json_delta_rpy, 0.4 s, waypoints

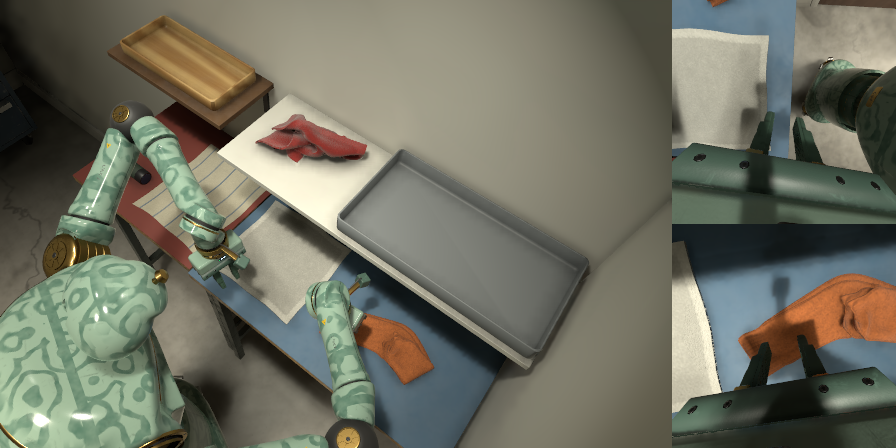R 602 -92 835, 33 2 -94, 39 -91 12, 38. L 392 109 916, 5 -16 -99, -99 -17 -2, 27. Base. Camera 294 -427 1960, 32 43 -84, 85 -52 5

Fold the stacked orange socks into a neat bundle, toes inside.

{"right": {"position": {"x": -29.0, "y": 43.1, "z": -10.9}, "rotation": {"roll": 1.1, "pitch": 1.3, "yaw": 20.2}}, "left": {"position": {"x": -0.1, "y": 0.0, "z": 0.0}}, "base": {"forward": -0.1, "left": 0.1, "turn_left": 0.0}}
